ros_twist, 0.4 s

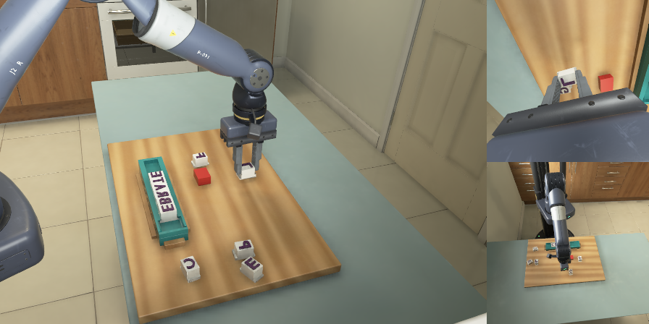R 582 -179 87, 1 0 -100, -94 34 -1, 31. Base. Camera 25 -729 623, 59 59 -56, 73 -68 5

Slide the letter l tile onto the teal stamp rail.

twist: {linear: {x: -0.094, y: -0.007, z: 0.039}, angular: {x: 0.00, y: 0.01, z: 1.35}}
gripper: {position: 0.022}
cmd_vel: {linear: {x: 0.000, y: 0.000}, angular: {z: 0.000}}
